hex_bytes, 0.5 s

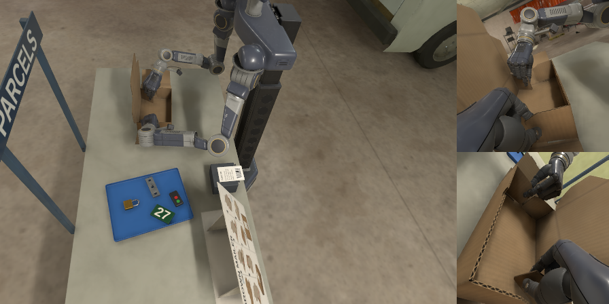R -264 1078 1107, -29 96 -4, -19 -10 -98, 0, tips 19 42 123, 16 56 126, 6 45 63, -10 43 56, -22 42 51. L -195 1068 897, 17 90 40, 35 33 -88, 0, tips 16 -43 123, 17 -54 125, 6 -45 63, -10 -43 56, -22 -42 51. Base. Camera 1117, 12 80 58, 99 -15 0

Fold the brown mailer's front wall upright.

7526C851680F84642CB8A7C56A181A7F09357F98017FB8558037F38467FA7E98237F980D821800800800FFF8027F07FE800800800800800800800800800800800800800800800
